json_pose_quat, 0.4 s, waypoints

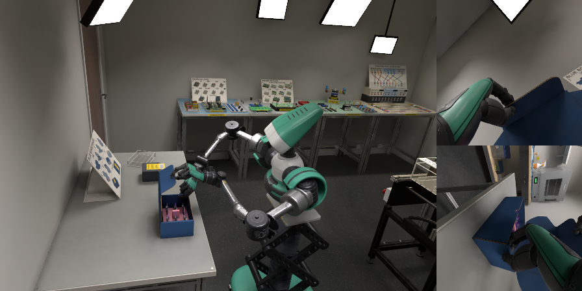R 564 -138 933, 71 0 -70, 1 100 1, 3, tips 17 37 124, 27 55 126, 7 56 125, -10 42 56, -22 42 51. L 614 0 1127, 91 -1 -41, -41 0 -91, 0, tips 15 -41 123, 23 -53 125, 6 -53 125, -10 -43 56, -22 -42 51. Base. Camera 730 1271 1845, -22 -89 -40, -97 21 7
{"right": {"position": [0.564, -0.138, 0.933], "rotation": [0.386, 0.005, 0.922, 0.003], "gripper": 0.003, "thumb": [0.017, 0.037, 0.124], "index": [0.027, 0.055, 0.126], "middle": [0.007, 0.056, 0.125], "ring": [-0.010, 0.042, 0.056], "little": [-0.022, 0.042, 0.051]}, "left": {"position": [0.614, 0.000, 1.127], "rotation": [0.381, -0.589, 0.598, -0.387], "gripper": 0.000, "thumb": [0.015, -0.041, 0.123], "index": [0.023, -0.053, 0.125], "middle": [0.006, -0.053, 0.125], "ring": [-0.010, -0.043, 0.056], "little": [-0.022, -0.042, 0.051]}, "base": [0.000, 0.000, 0.000]}

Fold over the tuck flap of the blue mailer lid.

{"right": {"rotation": [0.385, 0.004, 0.923, 0.002], "gripper": 0.000, "thumb": [0.022, 0.075, 0.103], "index": [0.020, 0.035, 0.116], "middle": [0.004, 0.038, 0.116], "ring": [-0.010, 0.043, 0.056], "little": [-0.022, 0.041, 0.050]}, "left": {"position": [0.607, -0.002, 1.083], "rotation": [0.372, -0.594, 0.606, -0.376], "thumb": [0.016, -0.041, 0.122], "index": [0.025, -0.054, 0.125], "middle": [0.006, -0.054, 0.125], "ring": [-0.009, -0.042, 0.056], "little": [-0.022, -0.041, 0.051]}}
